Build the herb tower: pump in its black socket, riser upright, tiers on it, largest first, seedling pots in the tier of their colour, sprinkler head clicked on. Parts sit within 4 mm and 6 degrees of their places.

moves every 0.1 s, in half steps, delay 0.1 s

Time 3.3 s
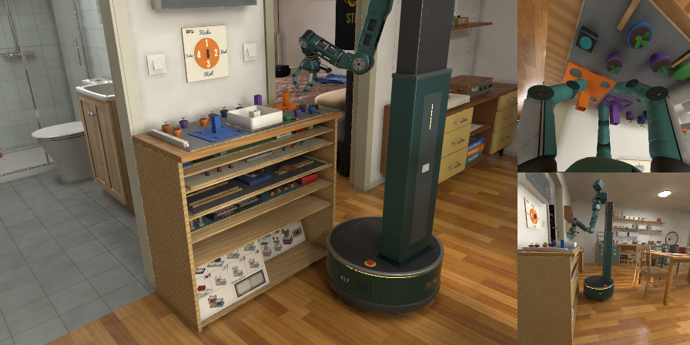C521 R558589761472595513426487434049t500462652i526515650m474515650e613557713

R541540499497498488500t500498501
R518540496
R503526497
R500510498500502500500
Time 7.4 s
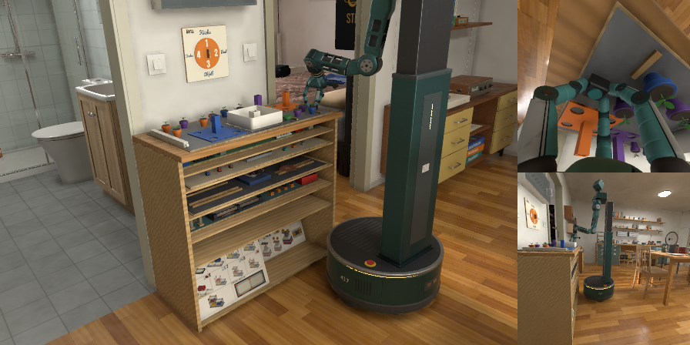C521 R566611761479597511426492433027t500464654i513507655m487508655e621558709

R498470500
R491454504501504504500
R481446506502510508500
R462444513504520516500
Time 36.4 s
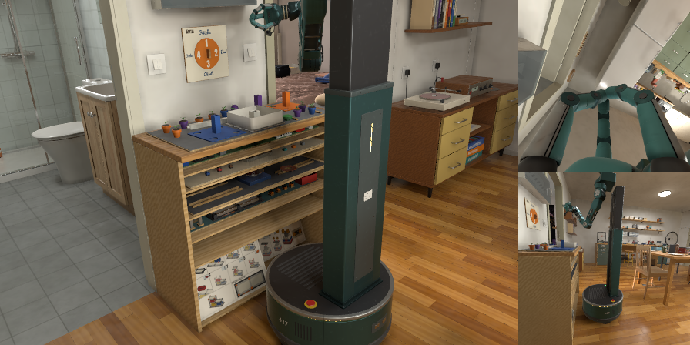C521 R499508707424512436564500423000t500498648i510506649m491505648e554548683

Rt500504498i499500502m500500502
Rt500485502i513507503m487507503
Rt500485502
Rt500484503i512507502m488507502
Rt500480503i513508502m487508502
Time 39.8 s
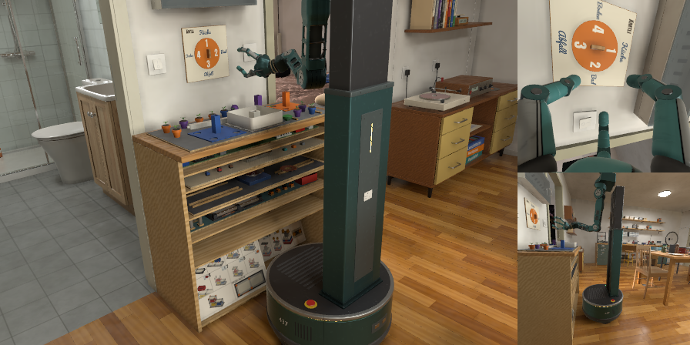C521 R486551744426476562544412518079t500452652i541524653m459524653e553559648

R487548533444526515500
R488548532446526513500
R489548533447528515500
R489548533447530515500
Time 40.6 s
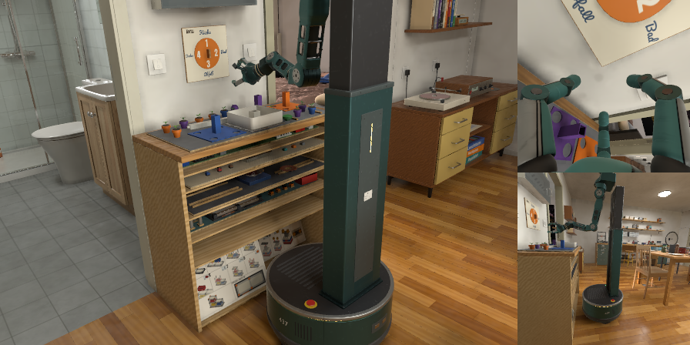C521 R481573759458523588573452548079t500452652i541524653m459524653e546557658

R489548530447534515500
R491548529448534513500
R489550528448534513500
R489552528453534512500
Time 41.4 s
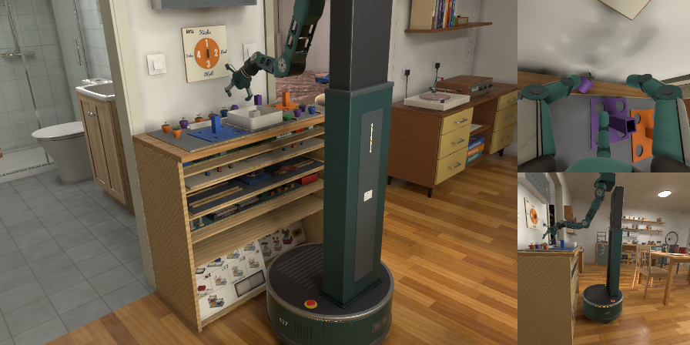C521 R478594769485569571595490530079t500452652i541524653m459524653e535549676

R499520507
hold
hold
hold
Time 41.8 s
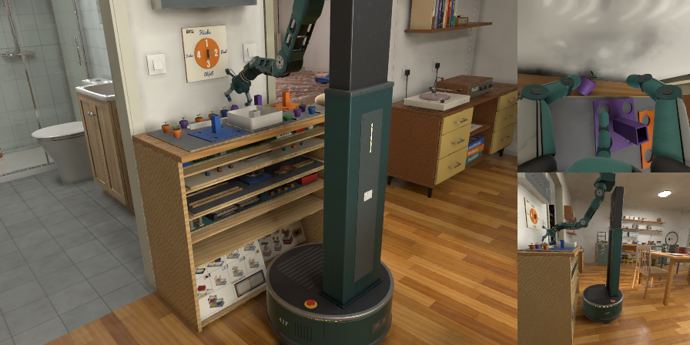C521 R477599771486571569596492528079t500452652i541524653m459524653e534547679

hold
Rt500492500i490494500m509495500
Ri491495503m509495503
Ri491495503m509495503
Ri490494502m509495502
Ri487493500m512493500
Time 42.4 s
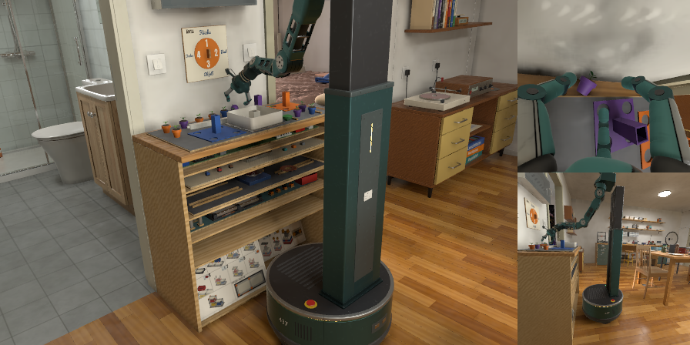C521 R477599771486571569596492528071t500444652i533519656m467519655e534547679

Ri486492498m513492498
Ri486492497m514492498
Ri489494497m512493497
hold
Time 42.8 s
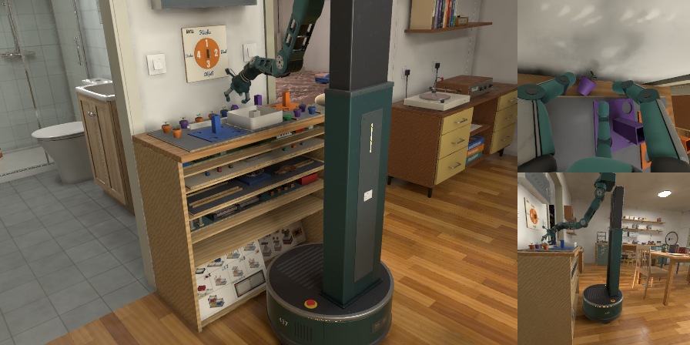C521 R477599771486571569596492528051t500444652i519511654m480512654e534547679

hold
hold
R499514507500502500500
R497528513
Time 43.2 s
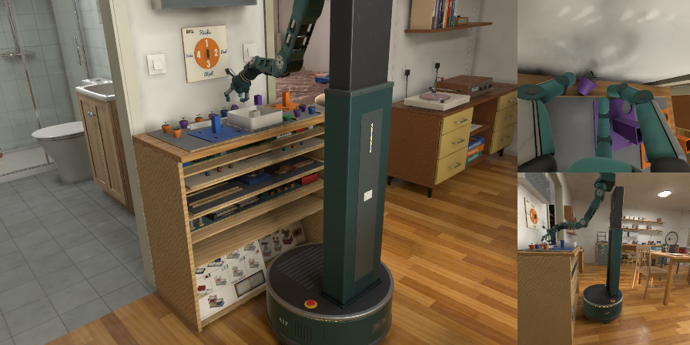C521 R477599772486570569596492528040t500444652i513507652m488507652e534547680

R495536514498504499500
R495536514497504500500
R494532513499504502500
R497526513500504500500
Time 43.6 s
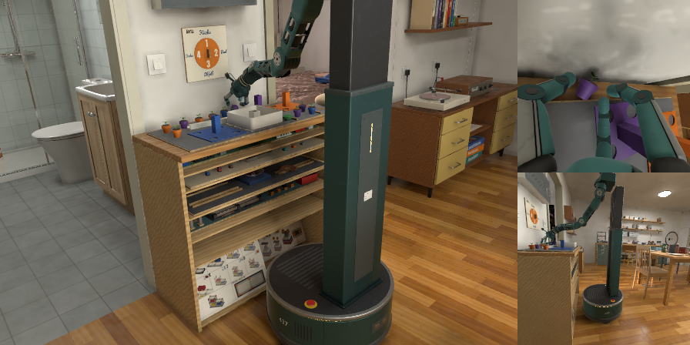C521 R476607775488571569596492525040t500444652i512507652m488507652e531543685

R498520509
R498514506
R497510503
hold
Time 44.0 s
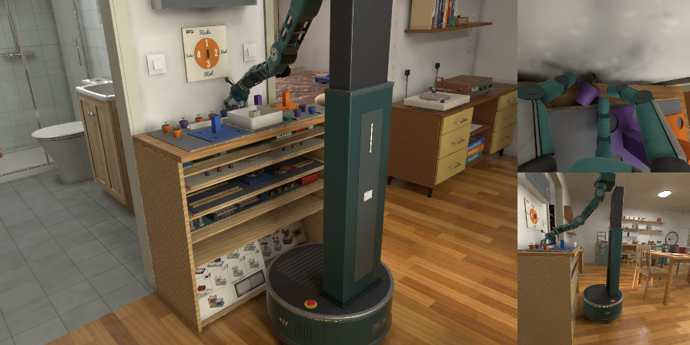C521 R476611776489571569597492524039t500444652i512507652m488507652e528540689

R500502500m500500501
Rm499501501
Rm498501502
Rt500499500m497502501
Rt500509500i496498499m505497498
Rt500511499i494497497m506496497
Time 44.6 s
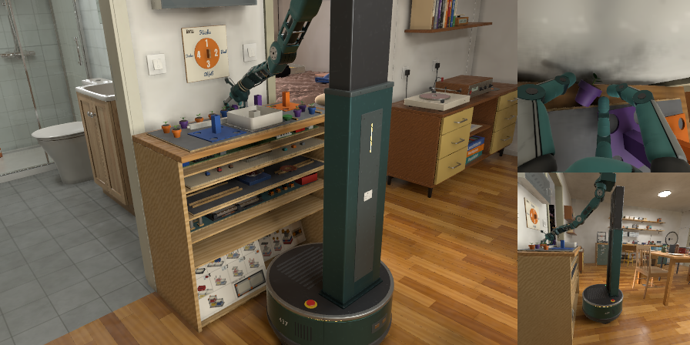C521 R476611776489571569597492524039t500444652i512507652m489507653e528540689

Rt500511499i494497497
R500500500500502500500t500508500i494497497m503498498
R500498500i495497498m503498498
Rt500506501i495497498
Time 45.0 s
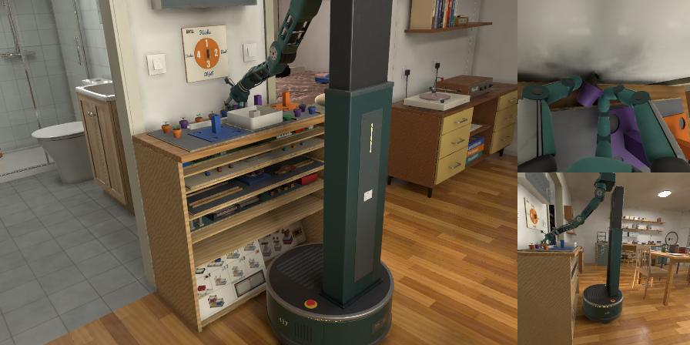C521 R476611776490571569597492523025t500454653i507504650m492505651e528540689

Rt500507500
Rt500509499i495497497
Rt500510499i494497497
Rt500510498i494497496
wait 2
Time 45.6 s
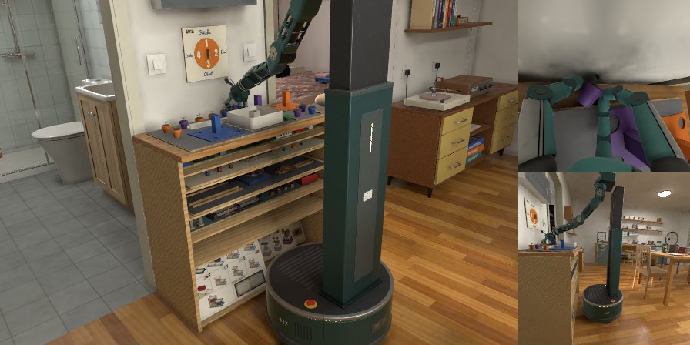C521 R476611776490571569597492523024t500456653i506503650m492505651e528540689

R500494497
R501486496
R501480493
R502478491
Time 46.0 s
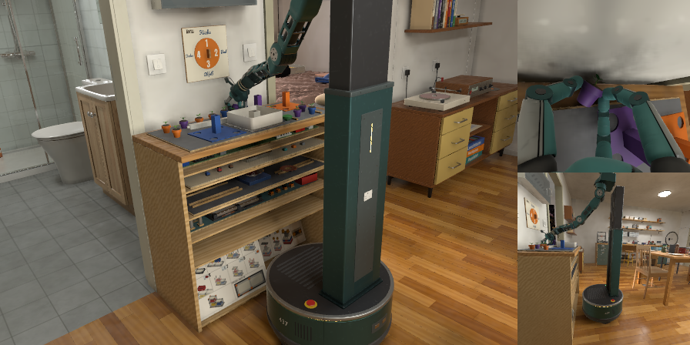C521 R476609776490571569597492523023t500456653i505503649m492505651e529542686

R501476490
R502474489500498500500
R506468484502490494500
R512462481506480487500
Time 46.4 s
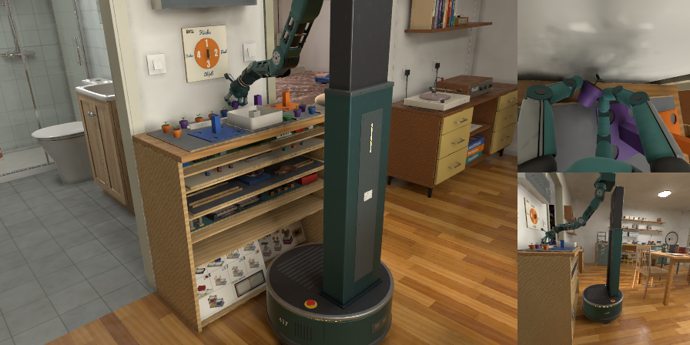C521 R476605774489571569597492524023t500456653i505503649m492505651e531545683

R518464479511466475500
R521470482515454468500
R522478484518446465500
R519484487516444466500
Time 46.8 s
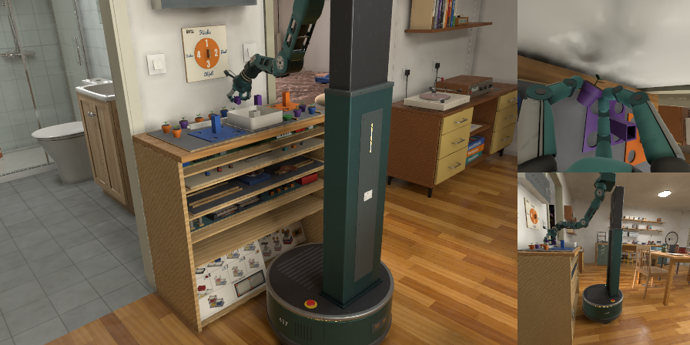C521 R480597769483568572583472547023t500456653i505503649m492505651e536548678

R518486486515442468500
R518486486516440469500
R520486486515440471500
R522486487515440471500
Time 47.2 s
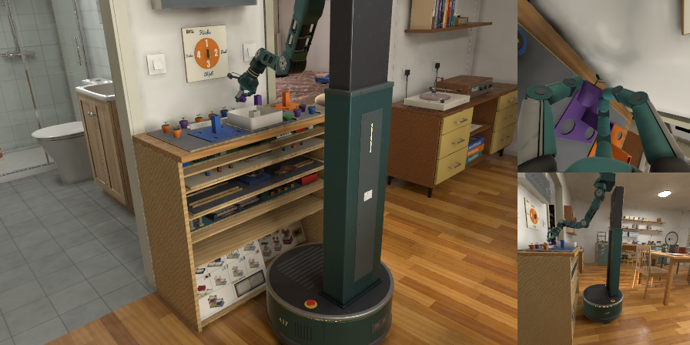C521 R483594766468565569549449571023t500456653i505503649m492505651e538549679

R523484489514440472500
R526486486514440472500
R527486487512440474500
R529488485512440474500
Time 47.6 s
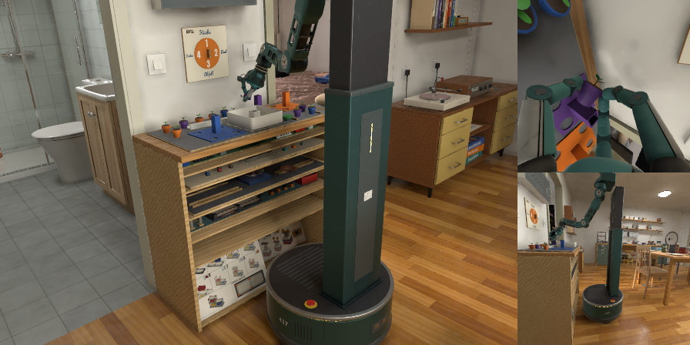C521 R487591764454566560510437577023t500456653i505503649m492505651e539548681

R529490485514438475500
R527492484513438476500
R527494484511440475500
R527496484511440475500
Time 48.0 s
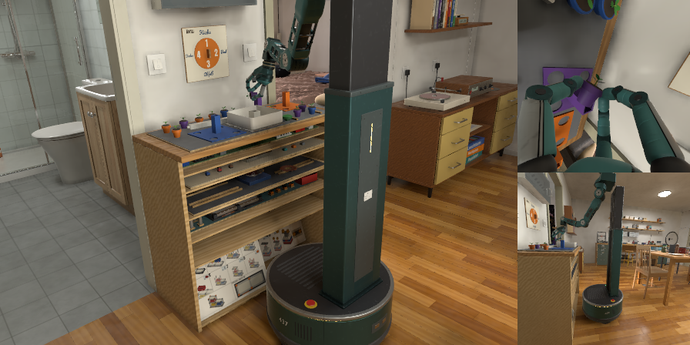C521 R493589760443570544467432565023t500456653i505503649m492505651e541546684

R529498483510440477500
R527500481508440475500
R528502480507440474500
R528502480505438473500
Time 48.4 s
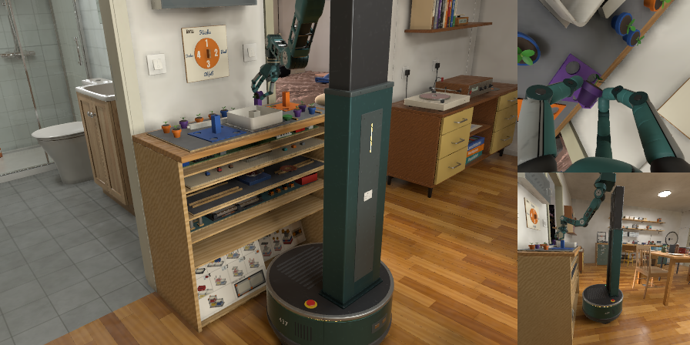C521 R500589755442579521429438534023t500456653i505503649m492505651e540544687

R530502478502438473500
R528502477499440470500
R528502477498440469500
R528502477495440469500
